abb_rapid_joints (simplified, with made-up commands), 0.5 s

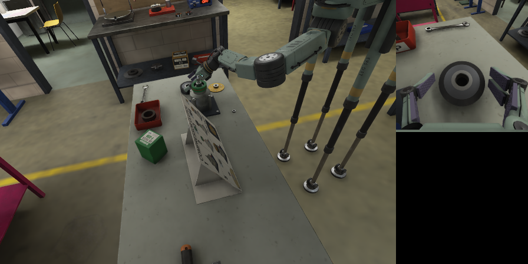R joints -25 89 104 117 149 60 -80, 738 -335 38, 65 -42 -64, -55 -84 0, 108. Torso joints 617. Base. Camera 984 651 638, -18 -70 -69, -93 35 -11
MoveAbsJ [-24.9,88.8,104.5,117.5,148.9,59.6,-80.4], v10, fine, tool0;
g_MoveTo 108.0;
Set_torso [616.5];
Set_base [0.0,0.0,0.0];

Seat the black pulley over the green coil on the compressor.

MoveAbsJ [-24.6,87.7,106.1,116.9,151.1,59.0,-81.4], v30, fine, tool0;
Set_torso [618.3];
